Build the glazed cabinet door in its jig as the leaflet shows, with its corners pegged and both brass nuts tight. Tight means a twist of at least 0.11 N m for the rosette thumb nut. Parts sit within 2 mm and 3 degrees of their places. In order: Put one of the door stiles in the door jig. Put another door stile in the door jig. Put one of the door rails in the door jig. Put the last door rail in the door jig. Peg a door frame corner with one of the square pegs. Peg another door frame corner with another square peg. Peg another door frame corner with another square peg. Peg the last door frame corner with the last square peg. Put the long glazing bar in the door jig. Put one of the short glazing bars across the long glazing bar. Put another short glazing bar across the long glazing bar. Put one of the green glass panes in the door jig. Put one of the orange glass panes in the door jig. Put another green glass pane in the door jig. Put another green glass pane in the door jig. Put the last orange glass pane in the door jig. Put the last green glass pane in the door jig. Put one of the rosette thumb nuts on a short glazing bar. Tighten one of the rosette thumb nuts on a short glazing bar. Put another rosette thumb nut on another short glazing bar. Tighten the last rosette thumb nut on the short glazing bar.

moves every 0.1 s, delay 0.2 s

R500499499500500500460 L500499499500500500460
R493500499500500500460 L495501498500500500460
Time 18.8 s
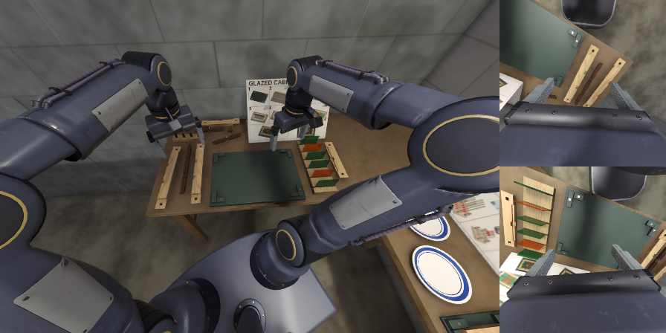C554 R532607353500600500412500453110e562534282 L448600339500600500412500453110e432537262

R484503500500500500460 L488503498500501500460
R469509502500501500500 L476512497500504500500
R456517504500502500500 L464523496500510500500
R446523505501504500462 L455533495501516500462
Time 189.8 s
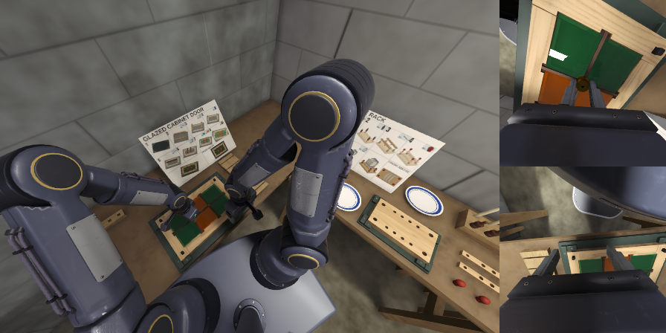C554 R492661311500600500429500430091e525533299 L435686312500600501423499564024e413557283

L499501497500561501500
L499501497500561501500
L499500498499561501500
L499500498499560501500
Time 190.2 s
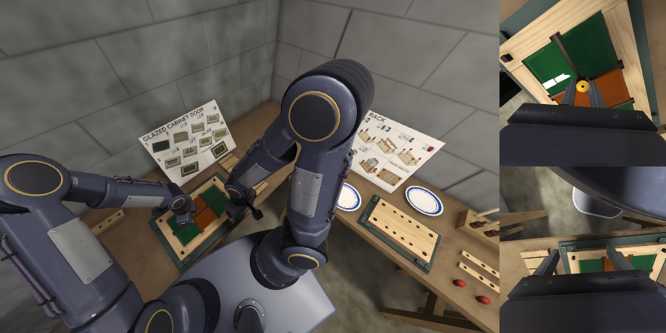C554 R492661311500600500429500430091e524533299 L435686312500600501503499600024e404561282

L499500498499562501500
L500500498499561500500
L500500498499560500500
L500500498500556500510
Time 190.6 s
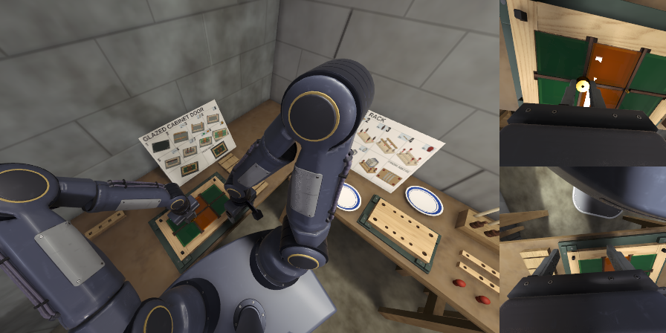C554 R492661311500600500429500430091e525533299 L435686312500600500586500551024e397566280

L500500498500536500508
L500500498500509500500
L501500500500477500500e502499502
L501499500500453500500
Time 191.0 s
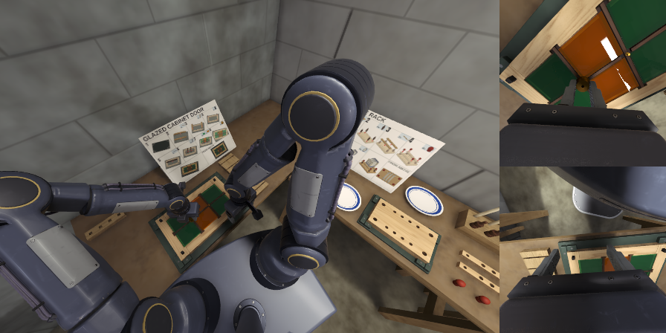C554 R492661311500600500429500430091e525533299 L435686312500600501600500502034e394569279

L501499500500441500500
L500499499500440500500
L500500499500439500500
L501500499501439500500
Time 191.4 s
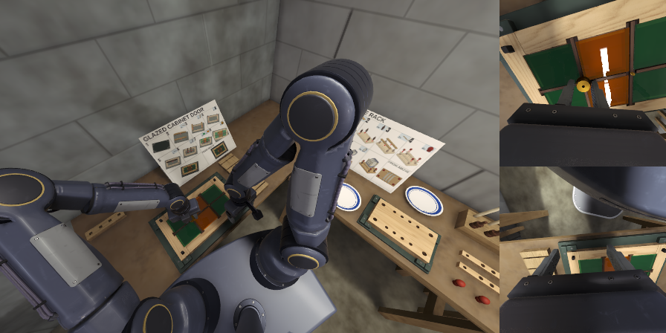C554 R492662311500600500429500430091e524533299 L435686312500600500570500572032e399565281

L501499499501439500500
L500499499500440500500
L500499499500439500500
L500499500500439500500
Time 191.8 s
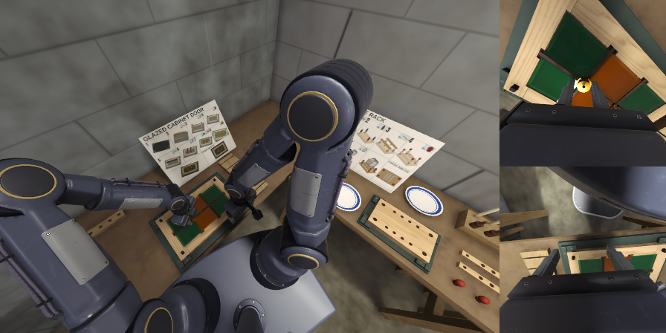C554 R492662311500600500429500430091e524533299 L435686312500600500488499599032e406560282

L501499499500438500500
L500500499500438500500e519493504
L500500499501440500500
L500499499501440500500
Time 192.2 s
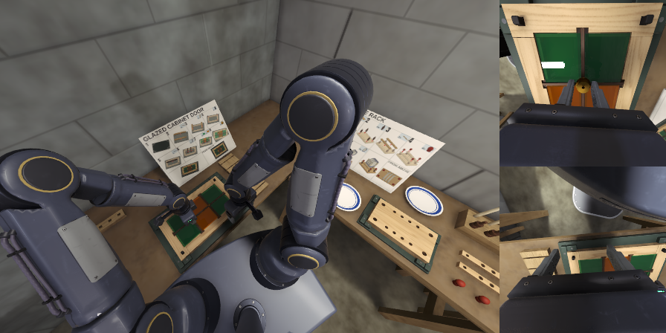C554 R492662311500600500429500430091e524533299 L435686312499600500421499561032e415557284

L501499499500439500500
L501499499500438499500
L500499500501439499500
L500499499501438500500
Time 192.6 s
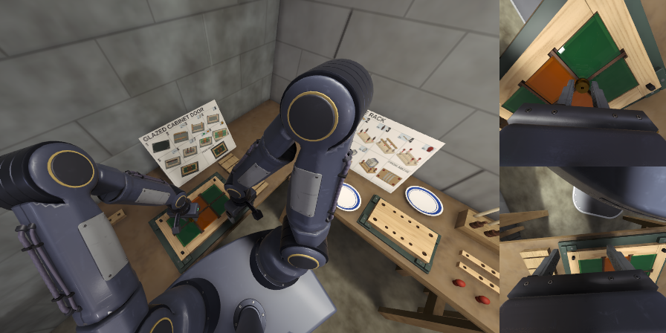C554 R492662311500600500429500430091e524533299 L435686312499600500403499477032e425554286

L501500499500440500500
L501500499500440500500
L500499499500440500500
L500499499501439500500
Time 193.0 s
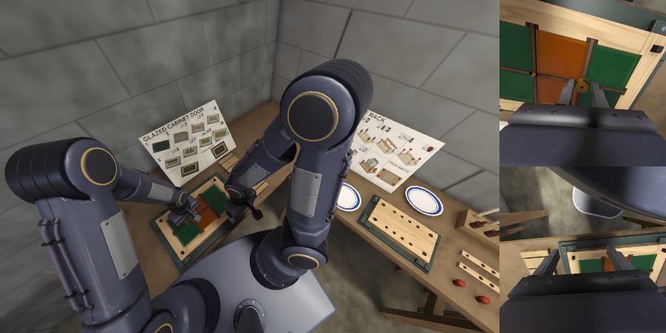C554 R492662311500600500429500430091e524533299 L435686312499600500468500405032e435553287

L500499499501439500500
L500499499501438500500e516501502
L501500499500439499500
L500500499500439499500
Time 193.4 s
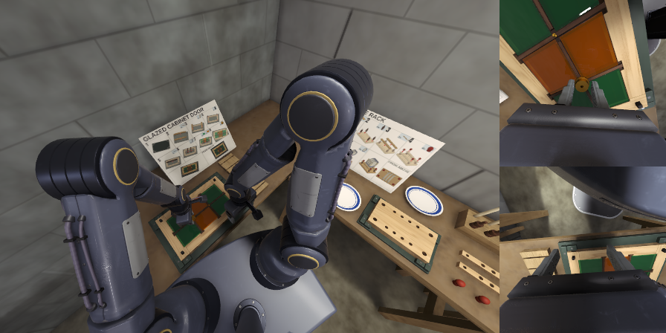C554 R492662311500600500429500430091e524533299 L435686312499600500554501416032e443553288

L500499500501439500500
L500499499501443500484
L501500499500465500500
L500500499500487500500
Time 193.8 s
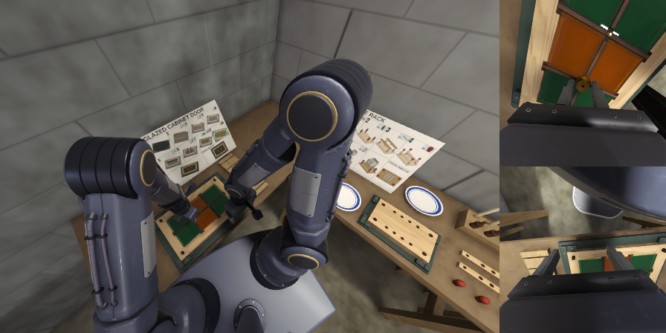C554 R492662311500600500429500430091e524533299 L435686312499600501598501478032e451554289

hold
L500499499500500500500
hold
hold
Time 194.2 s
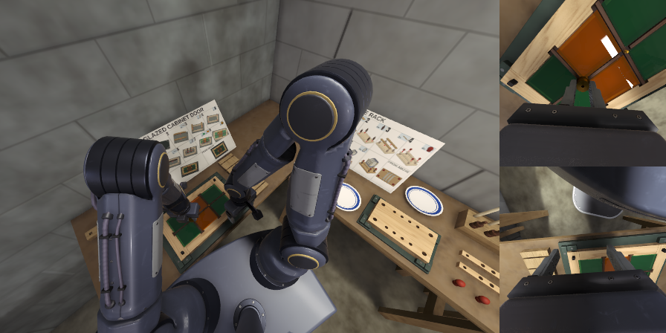C554 R492662311500600500429500430091e524533299 L435686312500600500600500500024e453554289

hold
L500500499500525500490
L500500499500550500500
L500501499500561500500
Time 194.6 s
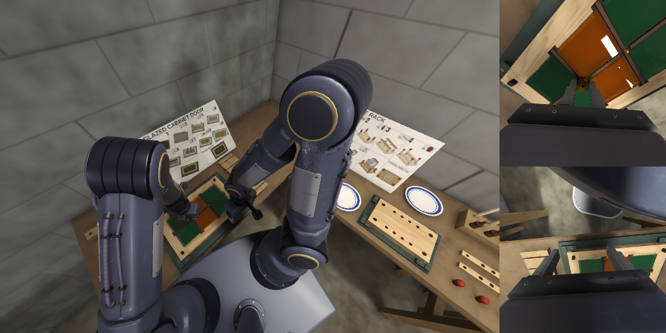C554 R491662311500600500429500430091e524533299 L435686312499600500599501487024e452554289

L500501499500562500500
L501501499500561500500
L501501499500561500500
L501501498500561500500
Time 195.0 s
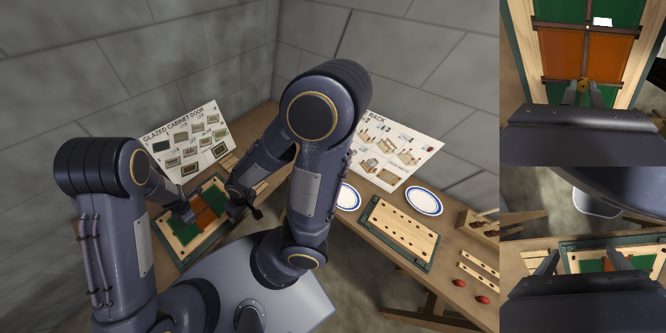C554 R492662311500600500429500430091e524533299 L435686312500600500542501409023e443553288

L501501498500562500500
L501501498499562501500e477502498
L501501498499560501500
L501501497499560500500
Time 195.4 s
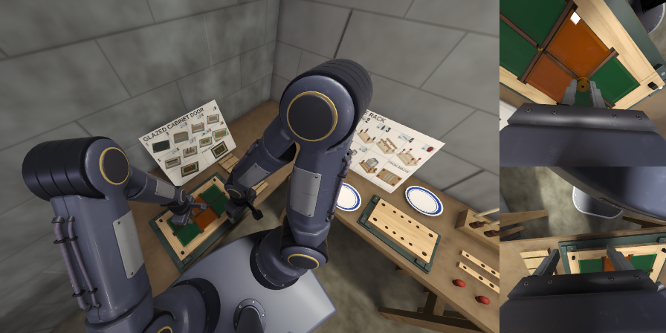C554 R492662311500600500429500430091e524533299 L435686312499600501455500411023e434553287

L501501497499562500500
L500501497499560500500
L500501497499560500500
L500501497499561500500
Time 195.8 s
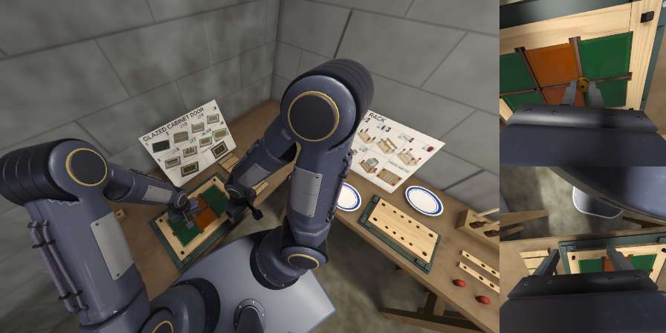C554 R492662311500600500429500430091e524533299 L435686312499600501405500468023e425554285

L500501497499562501500
L500501497499560501500
L500501497499561501500
L500501497499562501500
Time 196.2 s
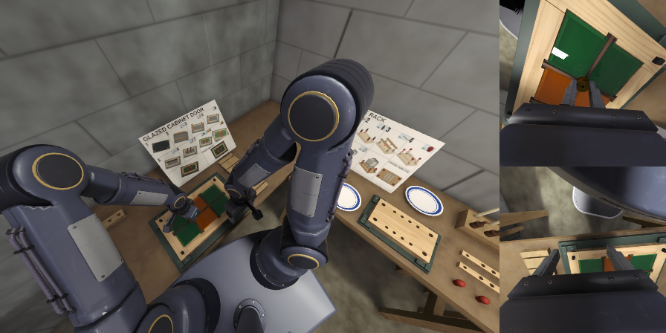C554 R492662311500600500429500430091e524533299 L435686312500600501422499563023e415557284

L500501497499562501500
L500501497500561501500
L499501498500560501500
L500501498499562501500
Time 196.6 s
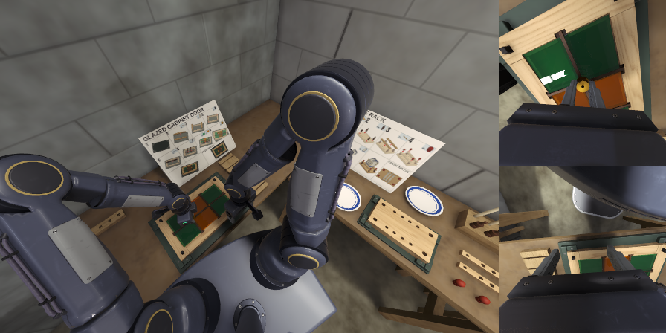C554 R492662311500600500429500430091e524533299 L435686312500600501501499600023e405561282

L500501498499562501500
L500501498500561500500
L500501498500561500500
L500501498500561501500
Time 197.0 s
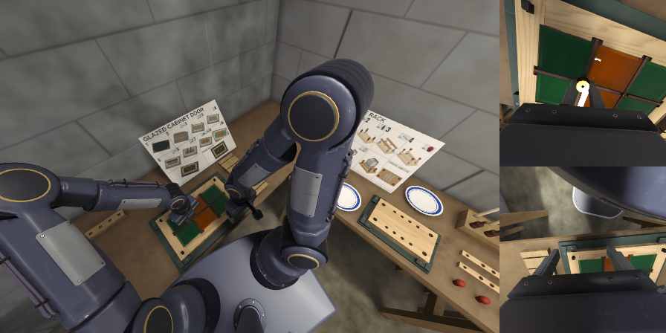C554 R492662311500600500429500430091e524533299 L435686312500600501579500561023e398566281

L500501498500559501500
L500501498499548501500
L500501498499533500500
L500501498500520500500
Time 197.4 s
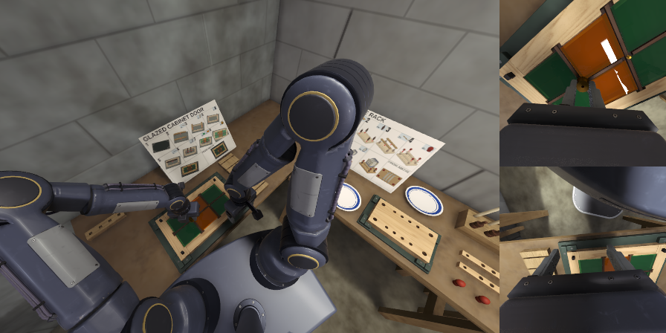C554 R492662311500600500429500430091e524533299 L435686312499600500599501490023e394569280

L500501498500513500500
L500501498499507501500e497505501
hold
hold
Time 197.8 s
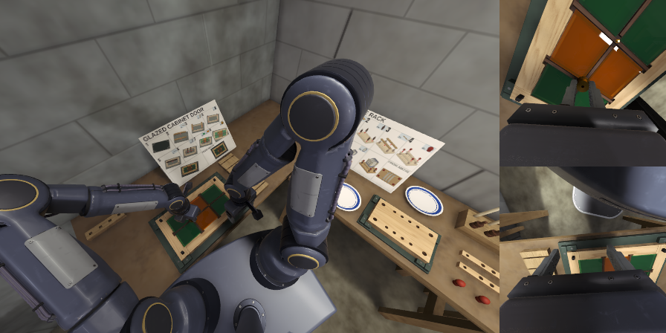C554 R492662311500600500429500430091e524533299 L435686312500600500596501472023e392571279

L500501498500508500500
L500501498500518500500
L500501498500522501500
L500501498500521501500
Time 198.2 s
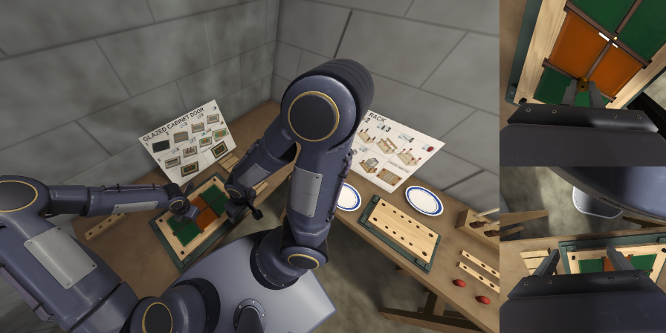C554 R492661311500600500429500430091e524533299 L435686312500600501590500456023e391572279

L500501498500513501500
hold
hold
L500501498499500500510
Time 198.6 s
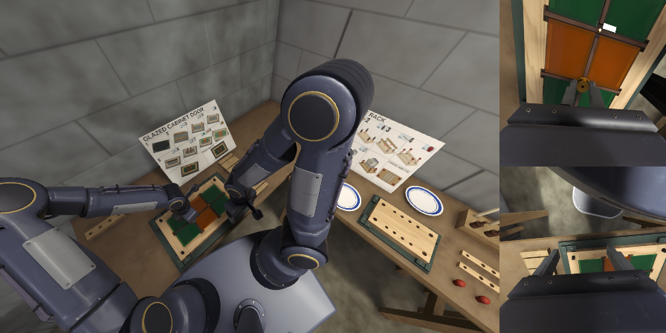C554 R492661311500600500429500430091e524533299 L435686312500600501582501442023e390572278

hold
L500501498500500501500
hold
hold
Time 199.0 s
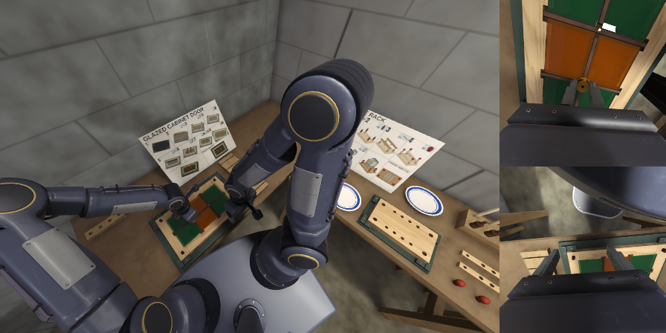C554 R492661311500600500429500430091e524533299 L435686312500600501581501442030e390572278

hold
L501499499500496500500
L501499499500478500500
L501499499500458500500
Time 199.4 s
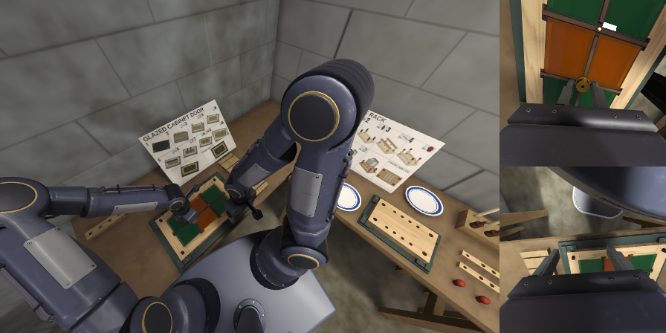C554 R492661311500600500429500430091e525533299 L435686312499600501583501444033e391572279

L500499499500448500500
L500498500500449500500
L501499499500469500500
L501499499501489500500
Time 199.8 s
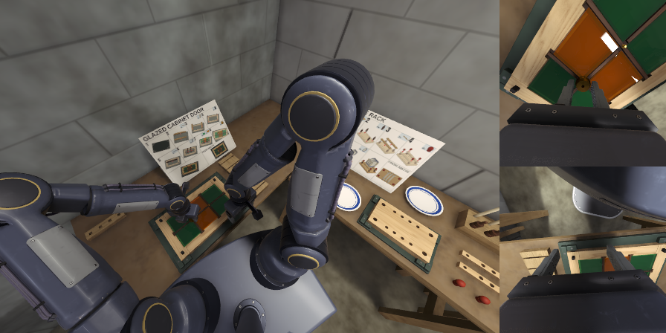C554 R492661311500600500429500430091e524533299 L435686312499600500600501507033e394569280

hold
L500499499500500500483
hold
hold
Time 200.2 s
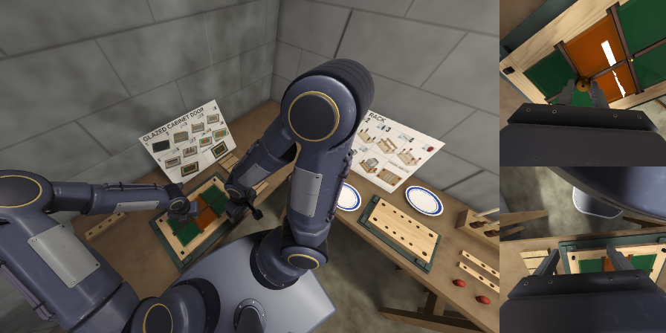C554 R492661311500600500429500430091e524533299 L435686312499600501599500517033e395568280

hold
hold
hold
L500500499500502500500
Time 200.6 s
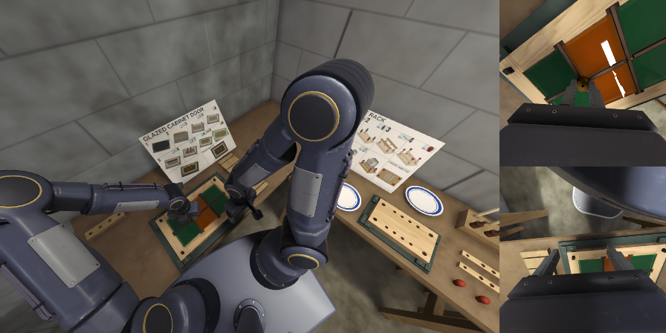C554 R492661311500600500429500430091e524533299 L435686312500600500599500517023e395568280

L500500499500512500500e494505499
L500501499500523500490
L500501499500529500500
L500501499500529500500
L500501499500520500500
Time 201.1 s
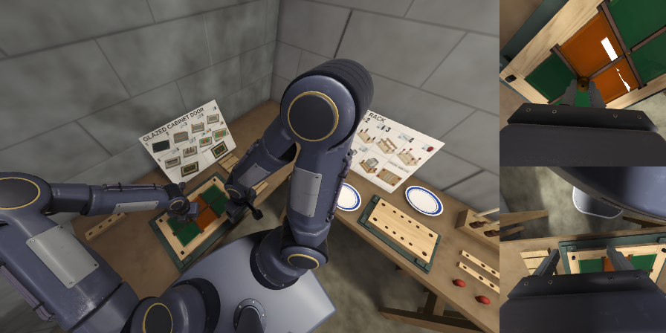C554 R492662311500600500429500430091e524533299 L435686312500600501600500496023e393570279

L500501499
hold
hold
hold
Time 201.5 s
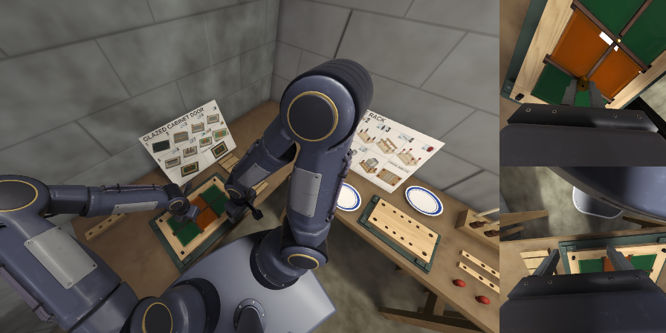C554 R492662311500600500429500430091e524533299 L435686312500600501597500476023e392571279

hold
L500499499500500500500
hold
hold
hold
L501500499500500500511
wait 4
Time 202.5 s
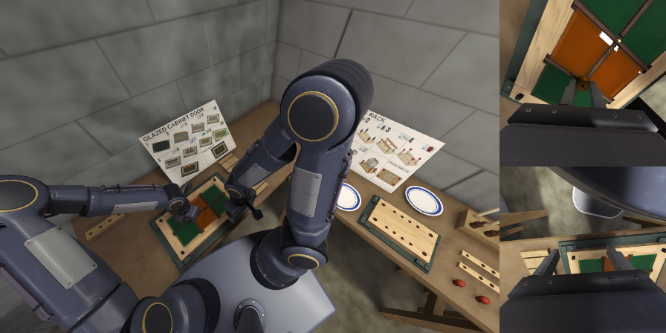C554 R492662311500600500429500430091e524533299 L435686312500600501597500476034e392571279

hold
L500498500500501500500
L500494499500502501500
L500490499
L501487499500501500500
L497487502500499500506
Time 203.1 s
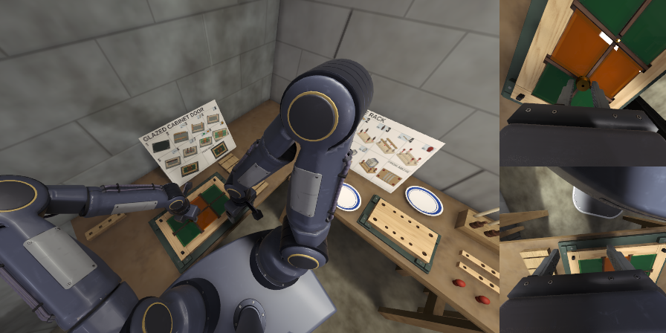C554 R492662311500600500429500430091e524533299 L435685312499600500597501474034e392569278

L487490508500496500500
L477494515500489500500
L471498519500477500500
L470500519500466500500
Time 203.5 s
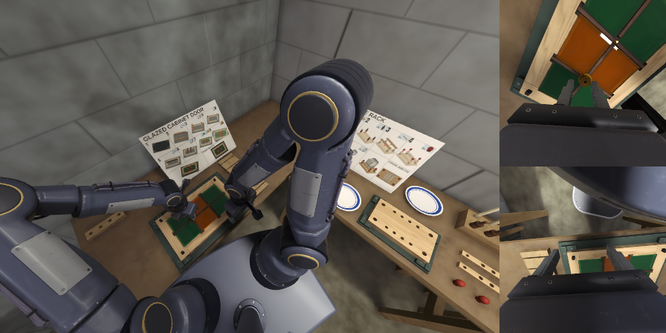C554 R492662311500600500429500430091e524533299 L430680315499600500598501481034e390568274

L475501516500460500500
L480501513501459500500
L483501511501460500500
L483501511500460500500
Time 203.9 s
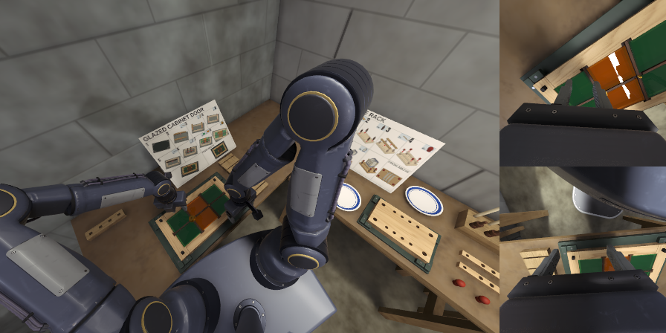C554 R492662311500600500429500430091e524533299 L419681322500600500594500534040e390568274

L484501511500461500500
L484502510500460500500
L485501510501460501500
L484501510501460501500
